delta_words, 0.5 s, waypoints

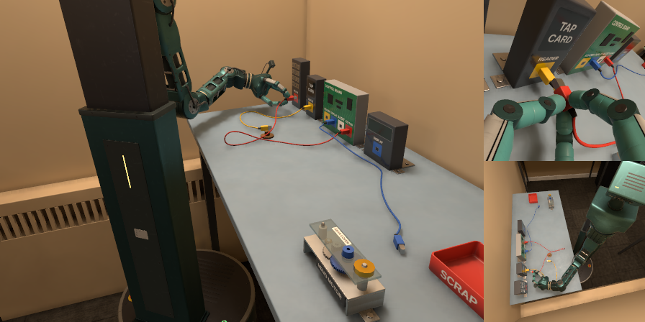R 143 384 1296, 76 30 -57, -59 -4 -81, 8, tips 0 -8 150, 12 7 153, -13 7 153. Base. Camera 461, -3 44 90, 100 6 0

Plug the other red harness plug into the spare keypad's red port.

R left 6 down 30 away 92 tipnear 11 ccw 5 tipleft 1 close 8t500503498i489494494m511494494 B500500500
